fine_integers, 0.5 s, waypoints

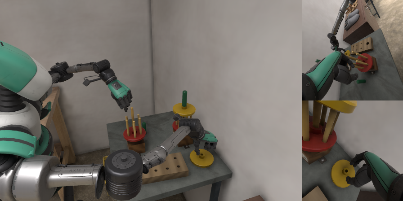R 744 -141 63, 1 0 -100, 99 17 1, 41, tips 15 19 125, 23 74 126, 6 75 125, -10 40 66, -21 39 59. L 463 123 219, 20 6 -98, -31 95 0, 10, tips 15 -29 125, 15 -64 125, 6 -44 74, -10 -41 66, -21 -39 60. Base. Camera 296 -659 687, 32 81 -48, 92 -39 -4
74370,-14091,6290,20221,23893,55,4062,1489,1878,12465,2334,7402,12558,637,7477,12542,-1008,4005,6588,-2112,3928,5937,46298,12327,21865,-4564,28950,430,1025,1487,-2880,12459,1515,-6413,12526,645,-4397,7442,-1016,-4075,6588,-2142,-3912,5965,0,0,0

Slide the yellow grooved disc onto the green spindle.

74362,-14092,6306,20222,23893,60,4058,1485,1884,12462,2337,7397,12560,640,7444,12544,-1012,4008,6560,-2154,3936,5861,54371,20344,16104,-11929,29069,-14,981,1490,-2946,12475,1508,-6388,12527,637,-4393,7407,-1019,-4078,6593,-2112,-3914,5923,-10,16,2
